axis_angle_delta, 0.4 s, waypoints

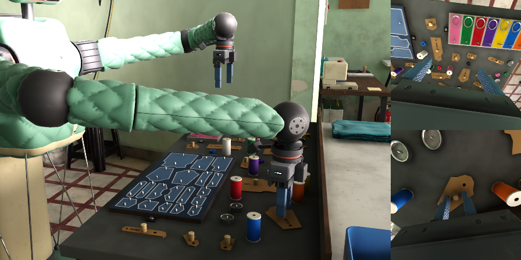R 993 -187 827, 0 0 -100, 9 100 0, 30. L 643 354 1028, 0 0 -100, 0 100 0, 110. Camera 1153 -1034 1250, -40 88 -27, 91 41 -1

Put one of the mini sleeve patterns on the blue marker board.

right position: -0.1 0.0 -0.5; rotation: -0.27 -0.95 -0.13 0.1; gripper: 0.0
left position: 0.0 0.1 0.0; rotation: -0.01 0.10 -0.99 0.4
